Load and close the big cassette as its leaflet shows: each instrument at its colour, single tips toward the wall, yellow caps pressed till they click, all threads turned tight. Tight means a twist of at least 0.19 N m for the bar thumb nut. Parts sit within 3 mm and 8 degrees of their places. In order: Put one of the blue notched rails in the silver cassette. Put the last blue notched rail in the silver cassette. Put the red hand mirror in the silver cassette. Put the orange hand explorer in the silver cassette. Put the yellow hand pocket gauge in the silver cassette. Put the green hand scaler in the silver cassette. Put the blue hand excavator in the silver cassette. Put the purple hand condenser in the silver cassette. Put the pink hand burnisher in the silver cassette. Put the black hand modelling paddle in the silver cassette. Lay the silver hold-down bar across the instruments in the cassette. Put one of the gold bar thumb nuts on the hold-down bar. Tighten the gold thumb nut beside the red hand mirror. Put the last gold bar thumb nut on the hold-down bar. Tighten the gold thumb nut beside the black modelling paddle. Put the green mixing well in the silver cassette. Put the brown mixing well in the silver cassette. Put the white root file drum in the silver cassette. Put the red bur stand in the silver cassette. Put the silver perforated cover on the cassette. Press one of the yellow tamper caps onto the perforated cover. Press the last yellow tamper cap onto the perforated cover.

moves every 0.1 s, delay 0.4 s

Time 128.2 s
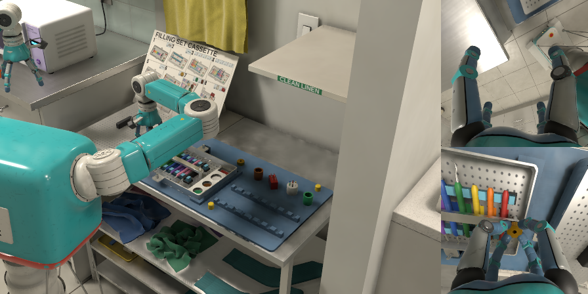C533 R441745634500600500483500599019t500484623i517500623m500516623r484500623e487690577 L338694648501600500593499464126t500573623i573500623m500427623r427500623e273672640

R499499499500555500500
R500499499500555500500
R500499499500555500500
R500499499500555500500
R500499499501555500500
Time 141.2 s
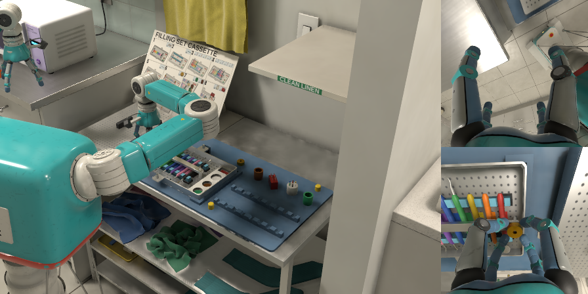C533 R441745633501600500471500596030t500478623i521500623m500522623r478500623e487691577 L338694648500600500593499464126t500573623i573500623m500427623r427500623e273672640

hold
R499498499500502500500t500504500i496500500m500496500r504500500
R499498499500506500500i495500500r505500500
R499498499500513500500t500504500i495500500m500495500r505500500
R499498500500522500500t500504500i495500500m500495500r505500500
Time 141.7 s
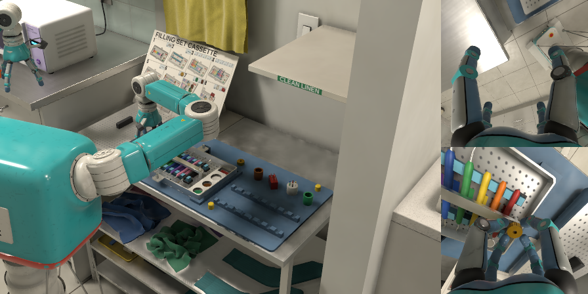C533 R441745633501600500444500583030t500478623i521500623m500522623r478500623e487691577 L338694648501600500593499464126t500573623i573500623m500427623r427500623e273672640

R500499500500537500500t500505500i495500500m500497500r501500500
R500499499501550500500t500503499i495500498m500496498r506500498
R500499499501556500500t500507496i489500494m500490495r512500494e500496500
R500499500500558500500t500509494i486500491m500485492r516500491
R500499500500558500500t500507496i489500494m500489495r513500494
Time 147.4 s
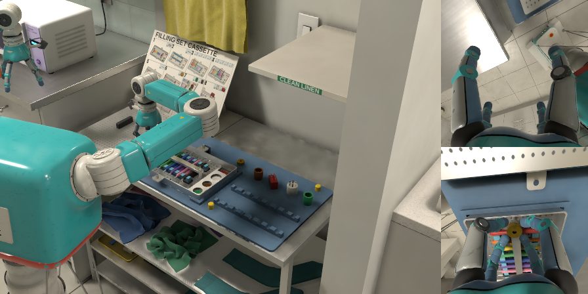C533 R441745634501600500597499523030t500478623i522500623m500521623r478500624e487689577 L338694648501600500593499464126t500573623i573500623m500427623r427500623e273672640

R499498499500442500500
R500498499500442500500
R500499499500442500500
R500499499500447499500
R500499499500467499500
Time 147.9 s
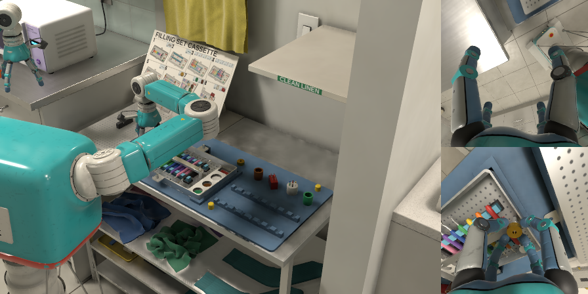C533 R441745634501600501525499597030t500478623i522500623m500521623r478500624e487690577 L338694648500600500593499464126t500573623i573500623m500427623r427500623e273672640

R500498499500488500500
hold
hold
R499499500500502500500t500503500i496500500m500496500r505500499
R499499500500505500500t500504500i495500500m500495500r506500499
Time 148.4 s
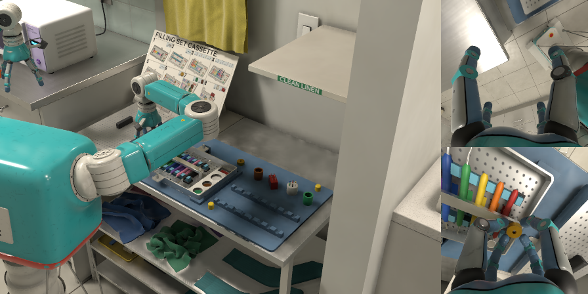C533 R441745633501600501444500583030t500478623i522500623m500521623r478500624e487691577 L338694648501600500593499464126t500573623i573500623m500427623r427500623e273672640

R500499500500513500500t500504500i495500500m500495500r506500500
R500498499500522500500t500504500i494500500m500495500r505500500
R500498499500537500500t500499500i499500500m500495500r499500500
R500499499500550500500t500502499i495500498m500495498r505500498
R500499499500556500500t500507497i489500494m500489494r512500494e500495499
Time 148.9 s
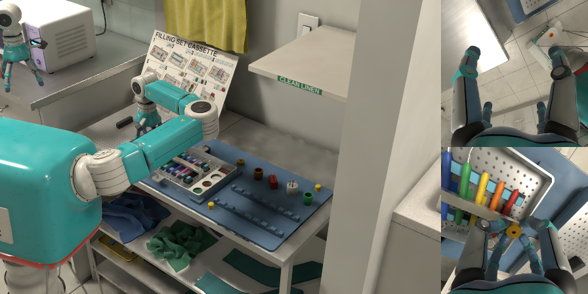C533 R441745634501600500449500586024t500481623i518500623m500518623r481500623e487691577 L338694648501600500593499464126t500573623i573500623m500427623r427500623e273672640

R500499499500558500500t500508496i488500493m500488493r514500493
R500499499500559500500t500508496i487500493
R499498499500558500500t500508496i486500493m500487493r514500493
R499498499500557500500t500507497i488500494m500488494r512500494
R499498499500558500500t500506498i489500495m500489495
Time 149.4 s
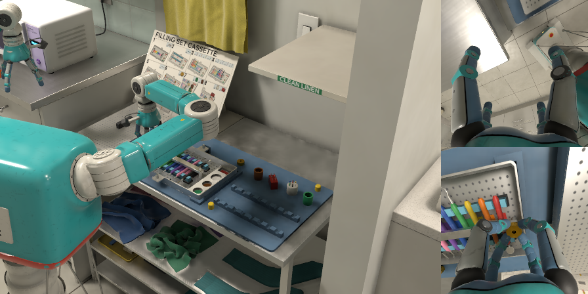C533 R441745634501600500529500596020t500483623i516500623m500516623r483500623e487690577 L338694648501600499593499464126t500573623i573500623m500427623r427500623e273672640

R499498499501558500500t500507497i488500494m500488494
R499498500501558500500t500508496i486500493m500486493r514500493
R499498500500558500500t500509496i485500493m500485492r516500492
R499498500500558500500t500510495i484500492m500484491r517500491e499496501
R499498500500558500500
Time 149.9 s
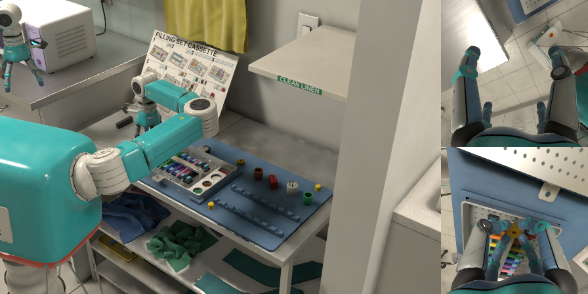C533 R441745634501600500598499518020t500483623i516500623m500516623r483500623e487689577 L338694648500600499593499464126t500573623i573500623m500427623r427500623e273672640

R499498499500558500500
R499498500501558500500
R499498500501558500500
R499498500500558500500t500508496i486500493m500485493r515500493
R499498500500558500500t500509496i484500492m500484492r516500492
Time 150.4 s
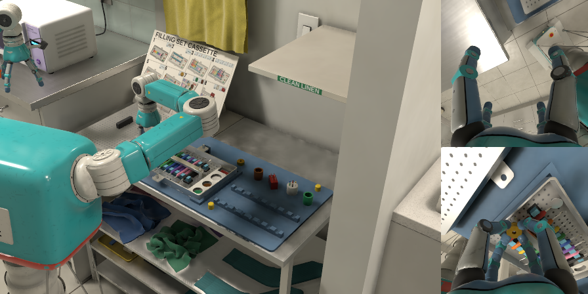C533 R441746634501600499561499421019t500483622i516500623m500516623r483500623e487688577 L338694648500600500593499464126t500573623i573500623m500427623r427500623e273673640

R500498500500558500500e499494500
R500498500500558500500
R500498500500558500500t500508496i487500493m499486493r514500493
R500498500500558500500t500509496i485500493m499485492r515500493
R500498500500558499500i484500492m499484492r516500492
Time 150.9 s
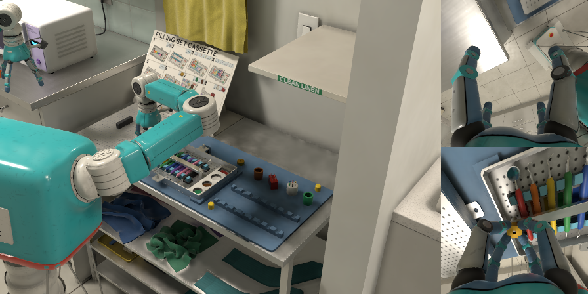C533 R441746633500600500458500409019t500483622i516500623m500516623r484500623e486686577 L338694648500600500593499464126t500573623i573500623m500427623r427500623e273673640

R500498500500558499500
R500498499500558500500
R500498499500554500500
R500498499500533500500t500506497i489500495m499489495r511500495
R500498499500512500500
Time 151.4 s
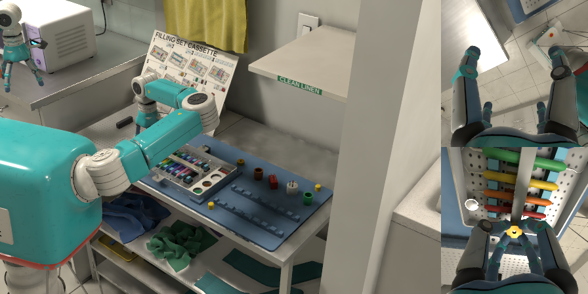C533 R441746634501600500400501495019t500483622i516500623m500516623r484500623e486684577 L338694648501600500593499464126t500573623i573500623m500427623r427500623e273673640

hold
hold
R500498499500499500500t500505498i492500496m499491496r509500496
R500498499500496500500t500502499i497500499m500497499r503500499
R500499499500487500500t500499500i501500500m500501500r499500500
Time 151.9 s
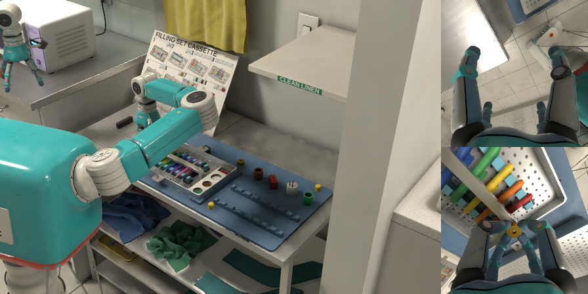C533 R441746634501600500417501555020t500483622i516500623m500516623r483500623e486683577 L338694648501600500593499464126t500573623i573500623m500427623r427500623e273673640

R500499499500475500500t500498500i502500500m500502500r498500500
R500499499500460500500t500497500i503500500m500503500r497500500e500501500
R500498499501449500500t500497500
R499498500501444500500t500499500
R500499499500443500500i502500500m500502500r498500500
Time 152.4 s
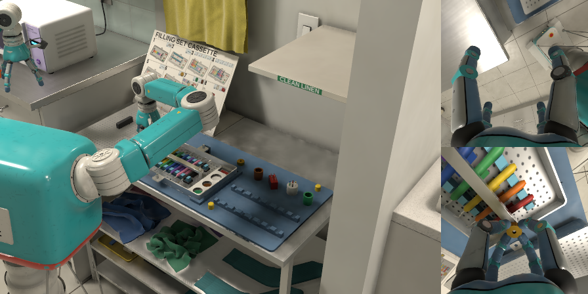C533 R441746633501600500410501543022t500482623i518500623m500518623r482500623e486684577 L338694648501600500593499464126t500573623i573500623m500427623r427500623e273673640

R500499500500442500500t500499500
R500498499500442500500
R499498499500442500500i501500500m500501500e500500500
R499499500500443500500
R500499500500443500500
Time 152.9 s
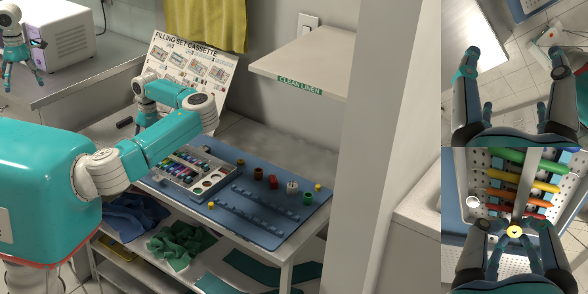C533 R441746634500600500414500449028t500479623i521500623m500521623r479500623e486686577 L338694648501600499593499464126t500573623i573500623m500427623r427500623e273672640

R500498499500442500500
R500498499501442500500
R499499499500442500500
R500499499500442500500
R500498500500442500500e500501500
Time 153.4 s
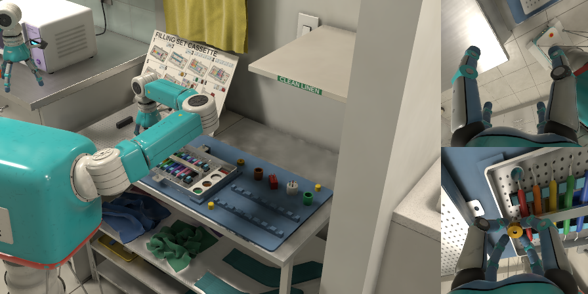C533 R441746634501600500506499400030t500478623i522500623m500522623r478500623e486687577 L338694648501600500593499464126t500573623i573500623m500427623r427500623e273672640

R500498499500442500500
R499499499500442500500
R499499499500443500500
R499498499500443500500
R500498499500442500500
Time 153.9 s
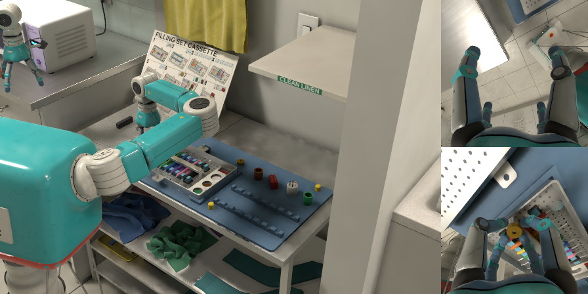C533 R441745634501600500591499459030t500478623i522500623m500522623r478500623e486688577 L338694648501600500593499464126t500573623i573500623m500427623r427500623e273672640

R500499499500442500500e500500500
R500499500500442500500
R500498500500442500500
R500499499500443500500
R499499499500443500500
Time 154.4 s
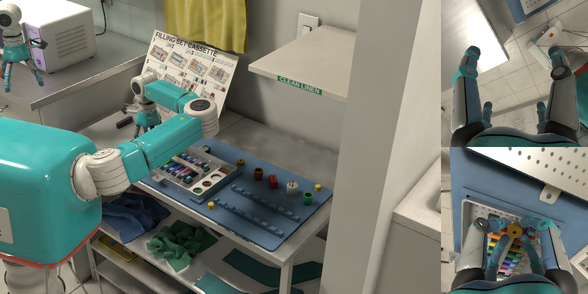C533 R441745634501600500579499562030t500478623i522500623m500522623r478500623e487690577 L338694648501600500593499464126t500573623i573500623m500427623r427500623e273672640

R499498499500442500500
R500498499500446500500
R500499499500467500500
R500499499500488500500
hold
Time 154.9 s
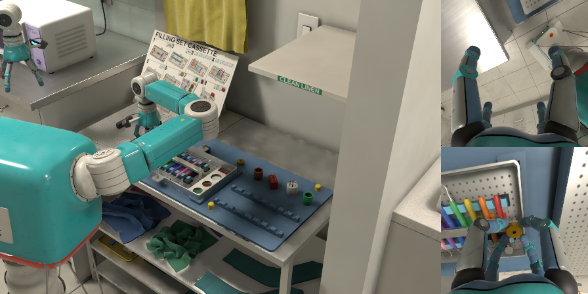C533 R441746634501600500482500598030t500478623i522500623m500522623r478500623e487691577 L338694648501600500593499464126t500573623i573500623m500427623r427500623e273672640

hold
R500498499500502500500t500503501i495500500m500495500r505500500
R500498499500506500500t500504501m500494500e499496501
R500497499500513500500t500505500i494500500m500494500r506500500
R500497499500522500500t500506500i494500500m500494500r506500500
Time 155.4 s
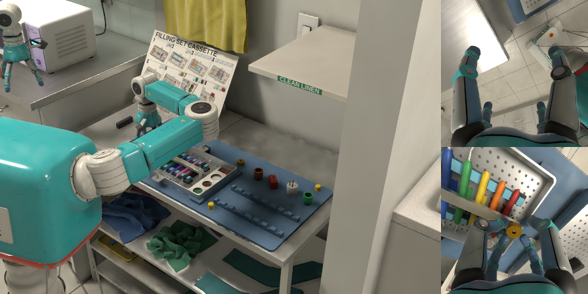C533 R441746634500600500444500583030t500478623i522500623m500522623r478500623e487692577 L338694648501600500593499464126t500573623i573500623m500427623r427500623e273672640

R500498499500537500500t500503499i498500499m500498499r502500499
R500499499500550499500t500510495i485500492m500484492r515500492
R500499500500556499500t500518489i473500483m500472482r527500483
R500498500500558500500t500523485i467500475m500465474r534500475
R500497499501558500500t500523485m500467475r533500476
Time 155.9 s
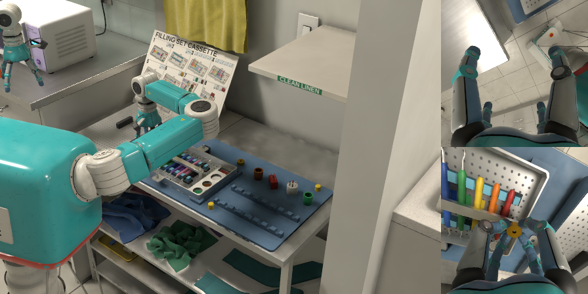C533 R441745633500600500468500595021t500483624i517500624m500518625r482500625e487691577 L338694648501600500593499464126t500573623i573500623m500427623r427500623e273672640

R500497499501558500500i468500476r532500476
R500497500500558500500
R500497500500558500500
R500497499501558500500e500493499
R500497499501558500500
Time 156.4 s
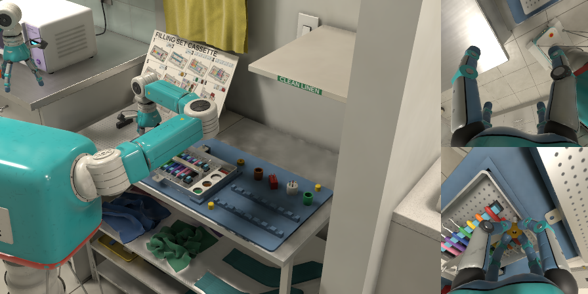C533 R441746634501600500567499574018t500484623i516500623m500516623r484500623e487690577 L338694648501600499593499464126t500573623i573500623m500427623r427500623e273672640

R500497499500558500500
R500497499500558500500
R500497499500558500500
R500497499500558500500
R500497499500558499500
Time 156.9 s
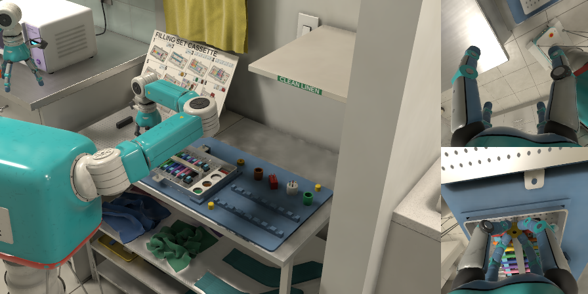C533 R441746634501600500597499475018t500484623i516500623m500516623r484500623e487688577 L338694648501600500593499464126t500573623i573500623m500427623r427500623e273672640

R500497499500558499500
R500497499500558500500
R500497499501559500500
R500497499500559499500
R500497499500559500500e499494500
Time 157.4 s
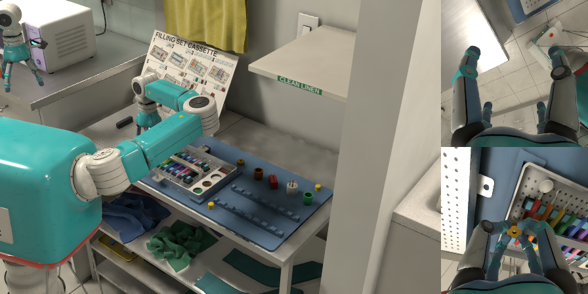C533 R441746634501600500522499403018t500484623i515500623m500516623r484500623e486687577 L338694648501600499593499464126t500573623i573500623m500427623r427500623e273672640

R499497499500559500500
R499497499500559500500
R499497499500559500500
R499497499500560500500
R500498499500560500500i469501477m500468476
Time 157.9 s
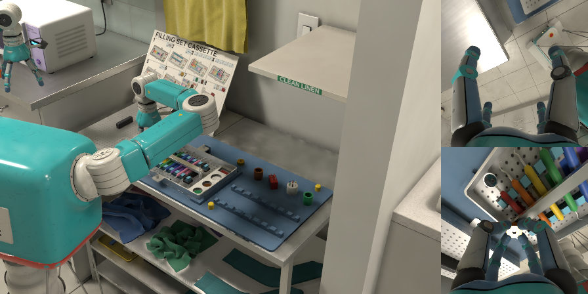C533 R441746634501600500424500435018t500484623i515500623m500515623r484500623e486685577 L338694648500600499593499464126t500573623i573500623m500427623r427500623e273672640

R500498499500556500500t500525484i470500479m500470478
R501498499500536499500
R503498499i474500482m500474481
hold
hold
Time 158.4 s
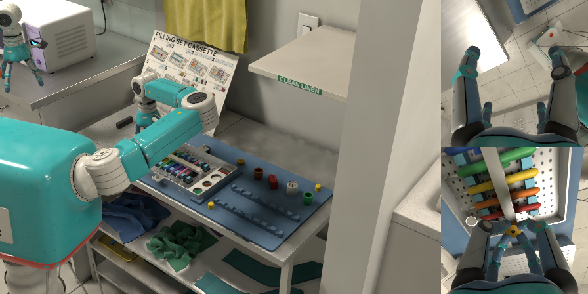C533 R440745633500600500407500536017t500482623i513500622m500513622r482500623e486683577 L338694648501600500593499464126t500573623i573500623m500427623r427500623e273672640

Rt500521489i478500486m499479487r527500483
Rt500507497i492500496m500492496r510500496
Rt500498500i501500500m500499500r499500500
Rt500497500i501500500m500500499r498500500
Rt500496500i502500500m500501499r497500500
Rt500495500i503500500m500502499r497500500
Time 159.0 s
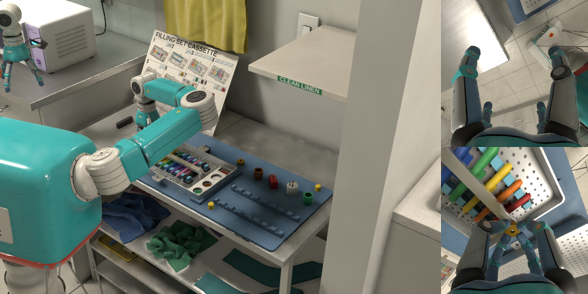C533 R441745634501600500416501555019t500482623i514500622m500514622r482500623e486683577 L338694648501600499593499464126t500573623i573500623m500427623r427500623e273672640

Ri509500500m500508500r495500499
Ri508500500m500509500
Rr498500500
Rm500503500r499500500
hold
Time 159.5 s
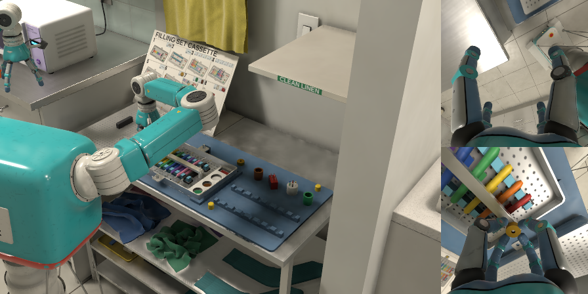C533 R441745633501600500417501555030t500476624i519500623m500519622r478500624e486683577 L338694648501600500593499464126t500573623i573500623m500427623r427500623e273672640

Rm500500501
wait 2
R499497499
R499492499
R502486499
R514485496500498500500
R528488493500496500500
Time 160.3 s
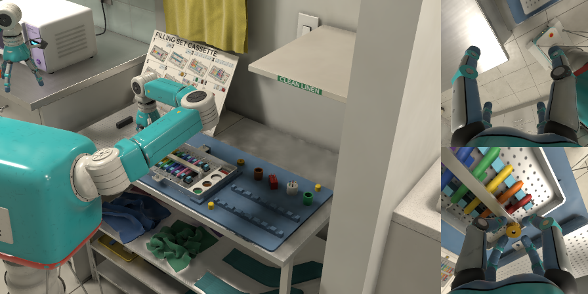C533 R441745633501600500417501555037t500475624i525500623m500525623r475500623e486683577 L338694648501600500593499464126t500573623i573500623m500427623r427500623e273672640

R542492490500494500500
R550496488500491500500e522498470
R555498486500489500500e521498468
R557498486500489500500
R558498487500488500500
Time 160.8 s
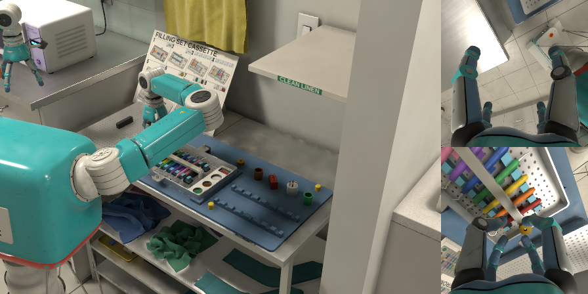C533 R452739631501600500414501551037t500475624i525500623m500525623r475500623e491681570 L338694648501600499593499464126t500573623i573500623m500427623r427500623e273672640

R558498487500487500500
R558499486500487500500
R558499486500488500500
R555500487500489499500
R551503489501490499500
